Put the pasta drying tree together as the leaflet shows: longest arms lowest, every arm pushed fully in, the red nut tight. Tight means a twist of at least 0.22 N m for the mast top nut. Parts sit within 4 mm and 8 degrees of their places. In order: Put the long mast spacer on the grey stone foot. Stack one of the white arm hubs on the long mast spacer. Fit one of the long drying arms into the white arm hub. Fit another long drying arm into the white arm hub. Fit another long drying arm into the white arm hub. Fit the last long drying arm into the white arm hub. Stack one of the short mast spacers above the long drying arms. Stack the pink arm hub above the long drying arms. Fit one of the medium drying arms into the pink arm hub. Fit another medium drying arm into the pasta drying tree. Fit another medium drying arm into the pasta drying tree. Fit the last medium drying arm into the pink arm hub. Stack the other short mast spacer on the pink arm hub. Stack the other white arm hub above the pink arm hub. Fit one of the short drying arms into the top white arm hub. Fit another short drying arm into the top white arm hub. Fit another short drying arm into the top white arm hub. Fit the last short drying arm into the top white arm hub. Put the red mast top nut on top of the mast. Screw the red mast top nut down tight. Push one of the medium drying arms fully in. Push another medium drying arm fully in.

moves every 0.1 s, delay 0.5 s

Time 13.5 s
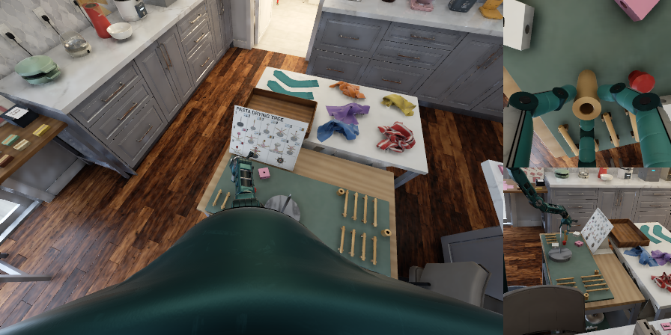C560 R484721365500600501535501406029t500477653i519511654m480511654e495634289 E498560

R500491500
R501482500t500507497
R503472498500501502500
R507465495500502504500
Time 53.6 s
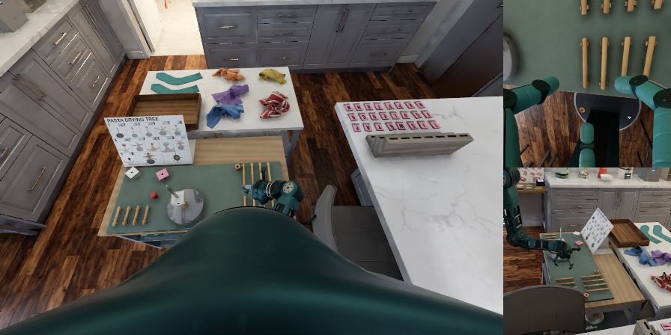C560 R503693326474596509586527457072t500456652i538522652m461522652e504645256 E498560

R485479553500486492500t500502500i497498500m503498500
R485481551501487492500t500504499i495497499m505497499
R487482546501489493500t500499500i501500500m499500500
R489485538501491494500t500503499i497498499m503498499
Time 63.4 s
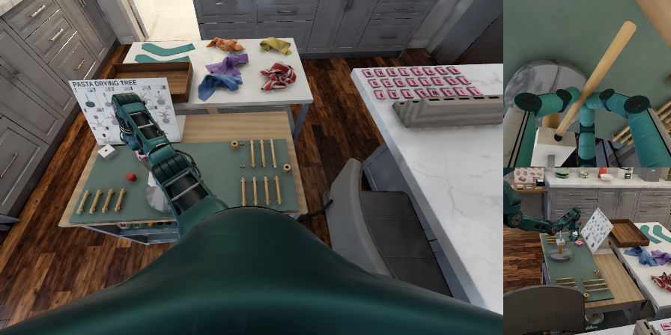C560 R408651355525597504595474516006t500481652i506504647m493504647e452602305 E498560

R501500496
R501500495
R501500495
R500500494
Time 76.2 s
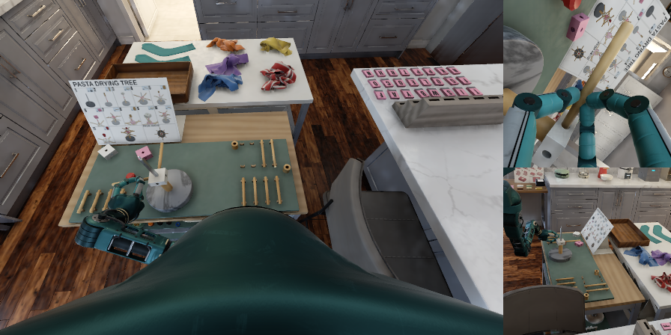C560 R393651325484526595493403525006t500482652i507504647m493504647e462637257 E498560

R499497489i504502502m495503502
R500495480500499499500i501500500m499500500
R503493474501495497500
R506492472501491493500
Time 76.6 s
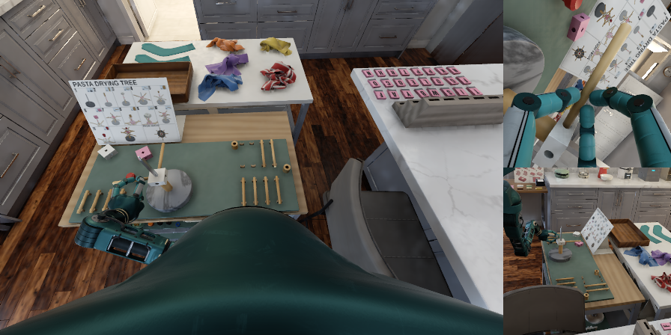C560 R393652325484526595493404525021t500480652i516509651m484509651e462637257 E498560

R513493476502485489500
R520493483503480485500
R529495491504479483500
R536495498504481482500
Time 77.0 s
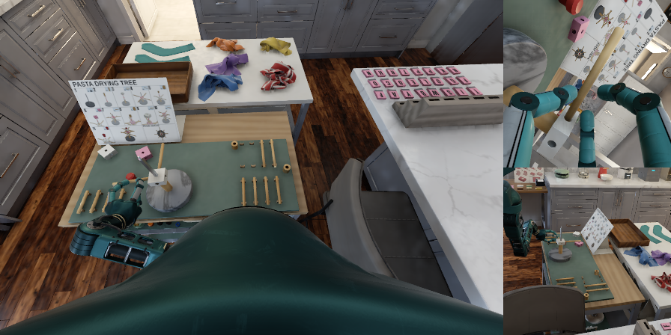C560 R392651319483526595491404525030t500477653i520511653m479512653e462637255 E498560

R541497504504484481500
R545498509503486481500
R548499514503489481500
R550500518502492481500
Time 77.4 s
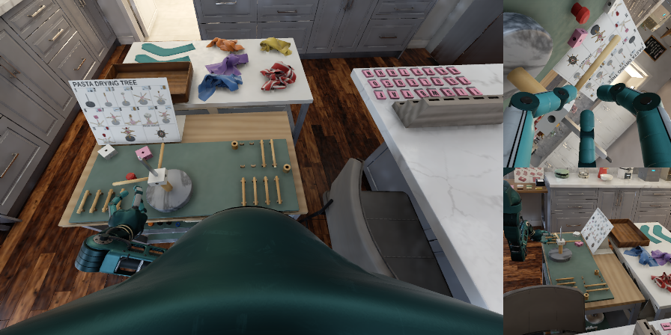C560 R400647310463528589466407516029t500477653i519511652m480512652e474642251 E498560

R550501522501494482500
R550502526500496482500
R549503529499498482500
R548504531497500482500
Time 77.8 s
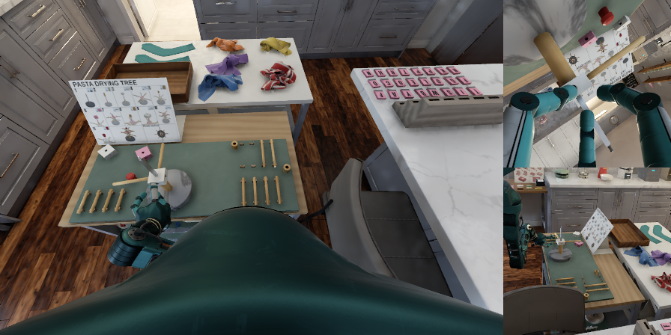C560 R418646313454536581441419502029t500477653i519511652m480512652e489645250 E498560

R547505533496502483500
R547506535495502484500
R546506537493502484500
R545507538491503484500
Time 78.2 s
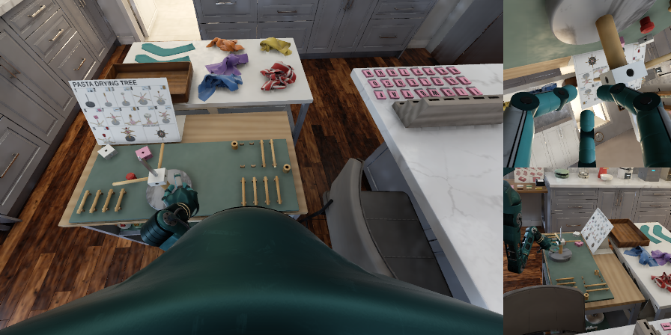C560 R439647323458547578422437497029t500477653i519511652m480512652e495646249 E498560

R544507540489503485500
R544508541487502486500
R544509541485501487500
R543510541483500487500
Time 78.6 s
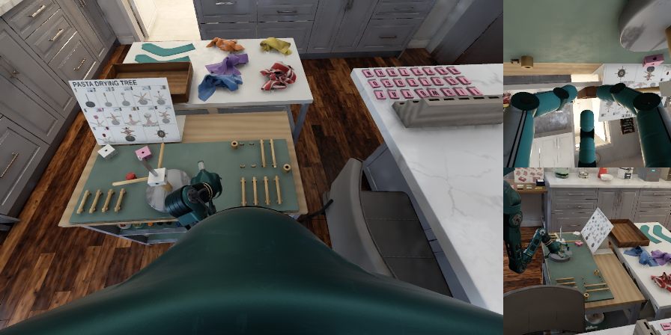C560 R459650337472562574410456502029t500477653i519511652m480512652e493645253 E498560

R542510540482499489500
R540510539481498490500
R538512538480497492500
R535513536479496493500
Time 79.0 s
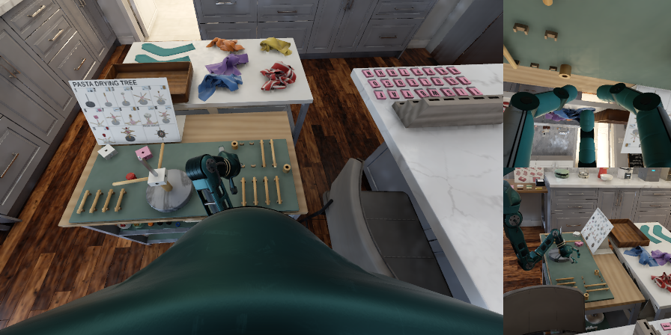C560 R478654352487578561403476510029t500477653i519511652m480512652e489642269 E498560

R532514532480494495500
R529515529482493496500
R523516523484492497500
R517515518487492499500
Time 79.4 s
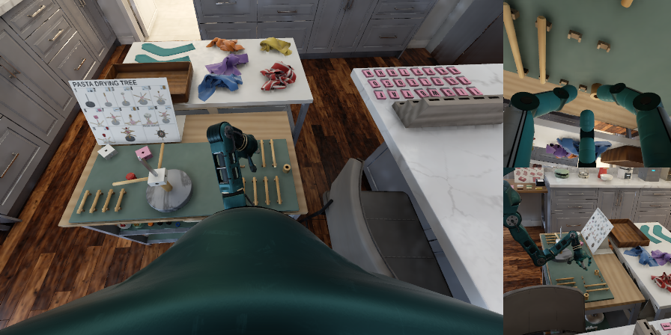C560 R495660367497593537401493511029t500477653i519511652m480512652e490633290 E498560

R511512512491493500500
R507508507494495500500
R503504503
hold
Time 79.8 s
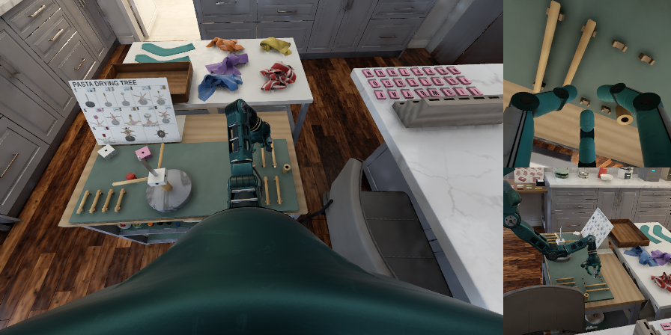C560 R508666378501599510400501502029t500477653i519511652m480512652e494620307 E498560

hold
hold
R499508500t500495500i505503500m496502500
R499516500500500501500t500494500i506503500m495503500
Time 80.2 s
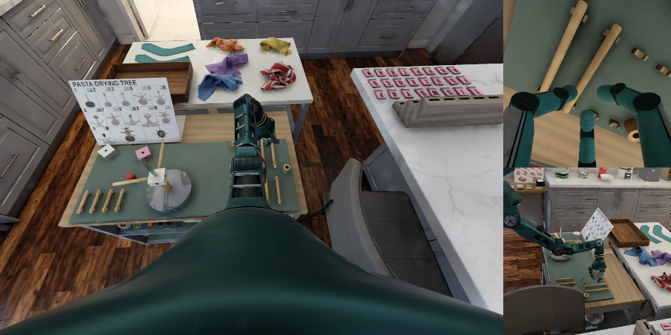C560 R511670381500600500400500495029t500477653i519511652m480512652e496612314 E498560

R499521499
R500520500
R500518500500499500500
R500514500
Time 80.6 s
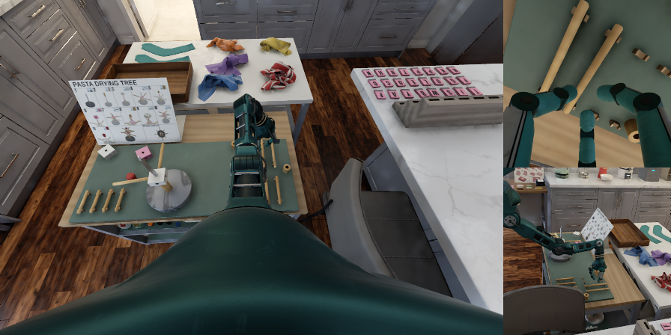C560 R511671381501600500400501495030t500476653i520512652m480512652e496613314 E498560

R500508499
hold
R500500500
hold
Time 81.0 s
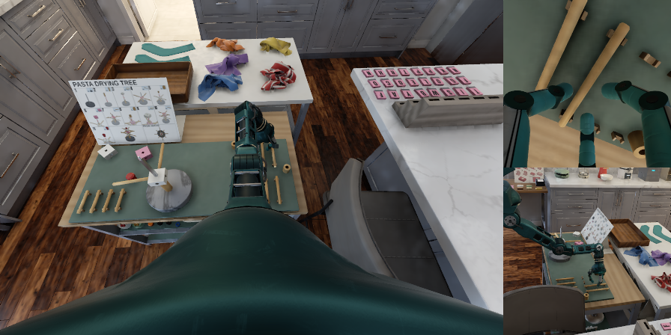C560 R511679381500600500400500494041t500472653i525514652m475514652e496612315 E498560

Rt500504500i498499500m502499500
Rt500509500i493496500m507496500
Rt500513500i490494500m510494500
Rt500506500i490494500m510494500
Rt500505500i495497500m505497500
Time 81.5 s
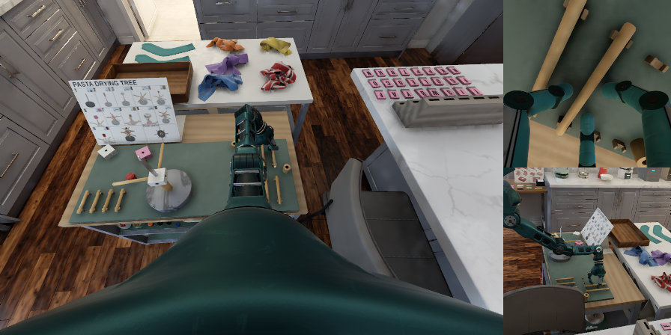C560 R511681381500600500400500494041t500472653i525514652m475514652e496612315 E498560

Rt500503498i499499499m501499499
Rt500507497i496498497m504498497
Rt500511495i491495494m509495494
R499498500t500514493i486492492m514492492
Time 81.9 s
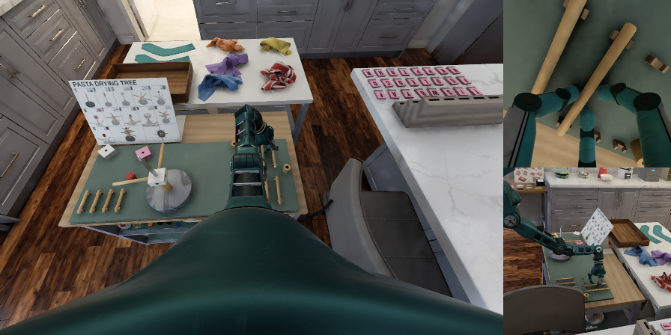C560 R511681381500600500400500494024t500481653i518510653m482510653e496612315 E498560

R499490500t500517492i484491491m516491491
R499480500500501501500t500517491m514492492
R498474497501502505500t500518491
R496473493503503509500t500517491i491495494m509495494
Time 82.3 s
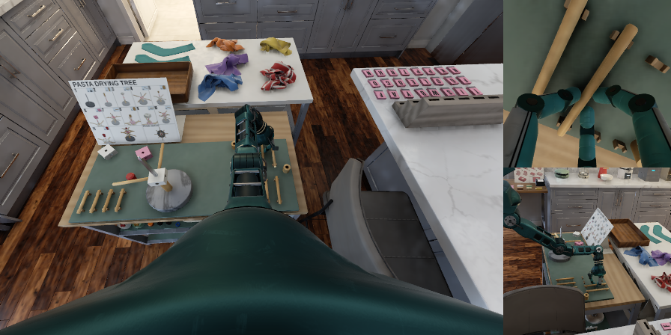C560 R511681381500600500400500494015t500483653i513508651m487507651e496612315 E498560

R491476486505502515500t500516492i492495495m508495495
R485478479507501518500
R479482471508499520500t500515493i493496496m507496496
R474486466509498520500i494496496m506496496
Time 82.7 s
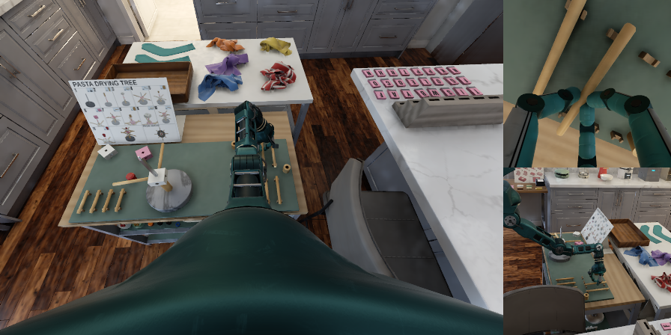C560 R510675381497600501400497495007t500482653i507504648m493504648e497614313 E498560

R471490462509497520500
R468492459509497520500t500514493
R465494456508497520500i495497497m505497497
R463495455507497520500
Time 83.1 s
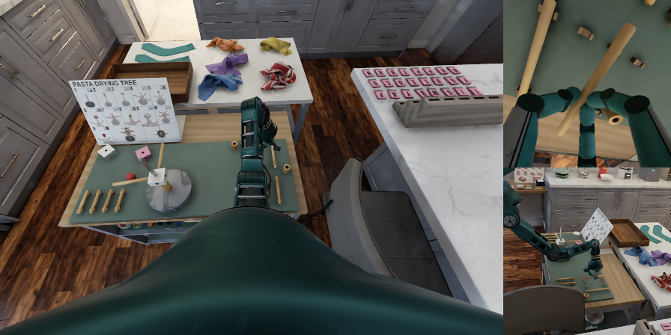C560 R504665373474596511403475495007t500482653i507504648m493504648e500625303 E498560

R462496454505497519500
R461497453503498519500
R459497453500498519500
R458496454498499518500
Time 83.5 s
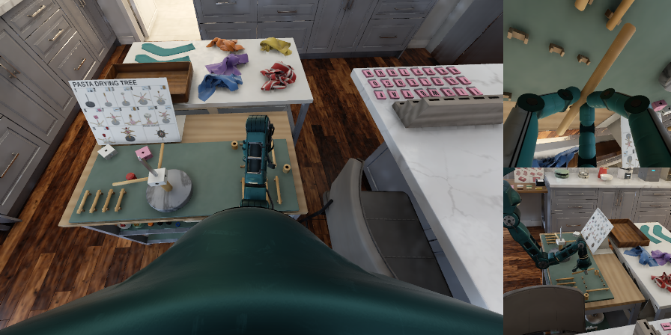C560 R490661356449583521414451487007t500482653i508504648m493504648e501637284 E498560

R457496456495498517500
R456496457493497517500
R455496459491496516500
R453495462489495515500
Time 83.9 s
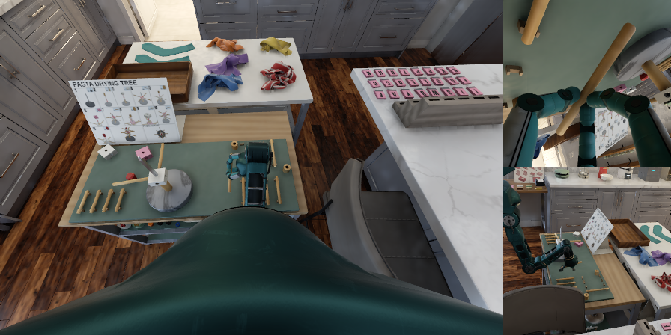C560 R473659337429566524430431481007t500482653i508504648m493504648e500644265 E498560

R451494466488493514500
R449494470488491514500
R448494478489489512500
R451494485491489509500
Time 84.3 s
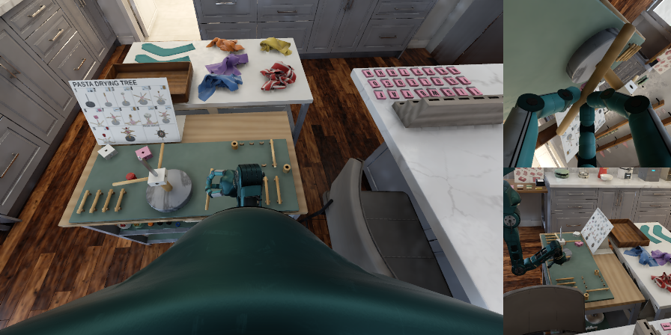C560 R455656319415550516448416486007t500482653i508504648m493504648e498646250 E498560

R458495493495490507500
R466497498497492505500
R474497501498495504500
R481497502499496503500
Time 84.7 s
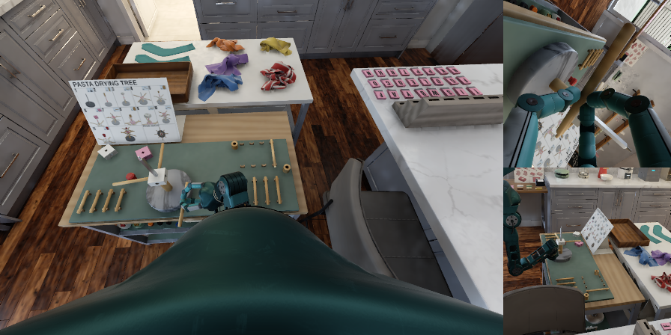C560 R434653306406535499465406495007t500482653i508504648m493504648e498646249 E498560

R490499501
hold
hold
hold
